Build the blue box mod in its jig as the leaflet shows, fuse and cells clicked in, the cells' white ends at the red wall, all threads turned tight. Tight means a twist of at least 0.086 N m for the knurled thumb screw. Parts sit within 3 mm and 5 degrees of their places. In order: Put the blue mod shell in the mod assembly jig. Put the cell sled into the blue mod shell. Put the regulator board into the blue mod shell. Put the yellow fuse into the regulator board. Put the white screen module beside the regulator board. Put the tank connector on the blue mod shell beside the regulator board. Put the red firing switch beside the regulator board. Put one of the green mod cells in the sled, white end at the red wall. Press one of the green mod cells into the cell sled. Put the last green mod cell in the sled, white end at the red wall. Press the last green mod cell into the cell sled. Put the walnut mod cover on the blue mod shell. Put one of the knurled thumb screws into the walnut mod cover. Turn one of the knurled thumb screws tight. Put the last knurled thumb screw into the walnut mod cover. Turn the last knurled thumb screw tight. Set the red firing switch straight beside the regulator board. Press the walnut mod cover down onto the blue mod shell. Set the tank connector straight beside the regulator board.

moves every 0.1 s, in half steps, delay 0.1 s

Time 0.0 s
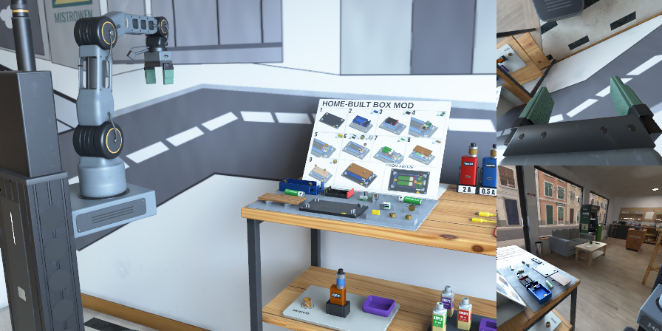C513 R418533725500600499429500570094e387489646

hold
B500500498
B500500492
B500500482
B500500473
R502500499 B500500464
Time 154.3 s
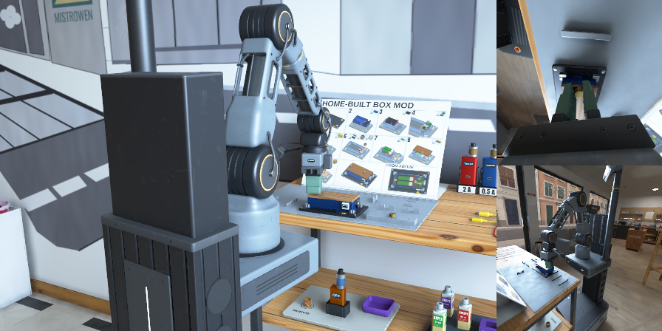C513 R541602595500600500525500597014e510493542

hold
R500500500500504500500
R500500500500516500500
R500500500500530500500
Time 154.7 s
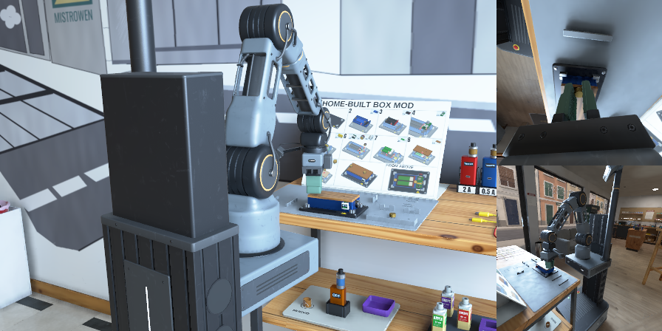C513 R541602595500600500526500597014e510493542

R502500499500538500500
R502500499500536500500
R500500500500522500500
R500500500500508500500
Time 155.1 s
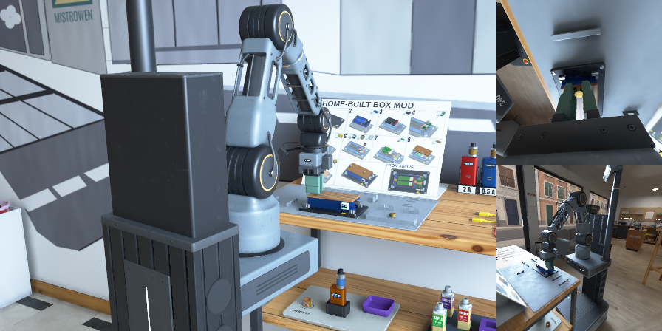C513 R541602595500600500548500588014e510493542

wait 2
R500500500500502500510
hold
R500500500500500500500
hold
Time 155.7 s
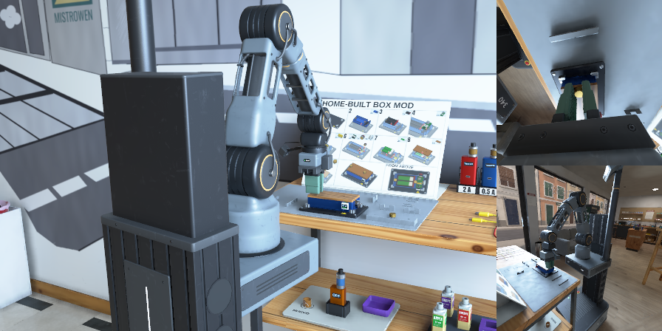C513 R541602595500600500550500587016e510493542

hold
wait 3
R500494500
R504484495500496500500
R517466486500482500500
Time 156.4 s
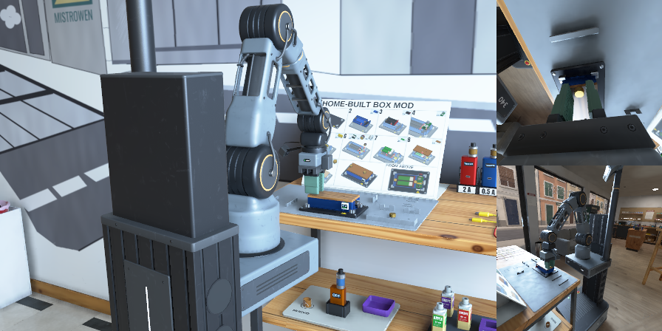C513 R541602595500600500550500587024e510493542

R535450473500466500500
R559452455500444500500
R577464439500424500500
R589482431500412500500
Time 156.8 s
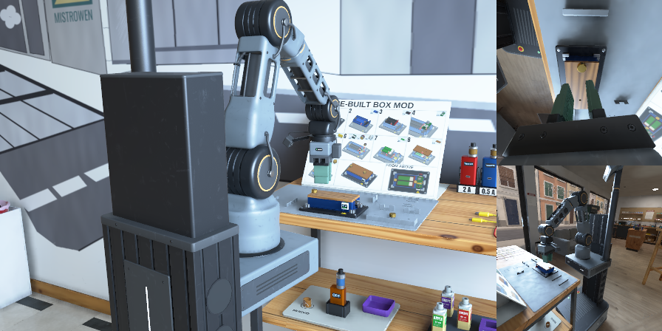C513 R548593589500600500527500596024e509491535

R593494431500408500500
R594500428499406498500
R592504429499408498500
R587510432499412498500
